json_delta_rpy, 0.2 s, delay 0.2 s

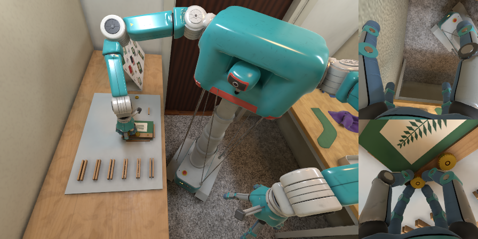R 404 -375 51, 1 0 -100, 80 60 1, 21, tips 0 -18 124, 16 0 123, 0 16 123, -18 0 123. L 518 180 298, 0 0 -100, 0 -100 0, 126, tips 0 73 123, 73 0 123, 0 -73 123, -73 0 123. Base. Camera 714 -18 793, -57 -20 -79, -48 87 13

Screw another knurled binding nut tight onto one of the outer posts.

{"right": {"grip": 0.28, "thumb": {"thumb_x": 0.0, "thumb_y": -0.9, "thumb_z": 0.2}, "index": {"index_x": 4.8, "index_y": 0.0, "index_z": 0.7}, "middle": {"middle_x": 0.0, "middle_y": 2.7, "middle_z": 0.1}, "ring": {"ring_x": -1.7, "ring_y": 0.0, "ring_z": 0.3}}}
